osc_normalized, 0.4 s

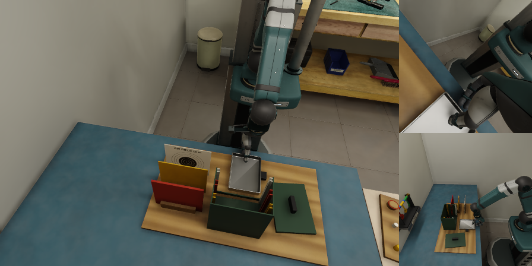R 450 -20 20, 37 8 -92, -92 -9 -38, 20, tips 19 11 125, 21 45 120, 5 47 118. Base. Camera 1013 -119 757, -64 -9 -76, -17 99 3

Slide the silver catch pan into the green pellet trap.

[0.000, 0.000, 0.000, 0.000, 0.000, 0.000, 1.00, 0.017, 0.180, -0.015, 0.000, 0.000, 0.000, 0.000, 0.000, 0.000, 0.000, 0.000, 0.000]
